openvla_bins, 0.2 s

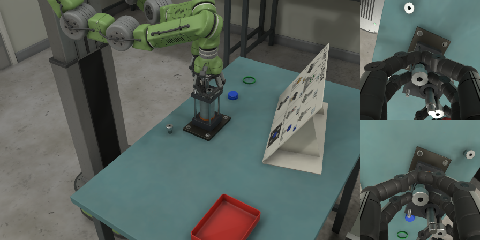R 99 -92 1341, 5 79 61, -97 -12 23, 0, tips 18 -8 142, 18 3 140, -18 18 146, -18 -18 146. L 94 -167 1439, 6 79 61, 96 11 -24, 0, tips 19 7 142, 18 -4 141, -18 -18 146, -18 18 146. Base. Camera 935, -5 -79 -61

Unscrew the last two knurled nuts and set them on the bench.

133 128 128 123 63 78 0 128 128 128 128 128 128 128 128 128 128 128 128 123 128 128 124 63 78 0 128 128 128 128 128 128 128 128 128 128 128 128 128 128 128
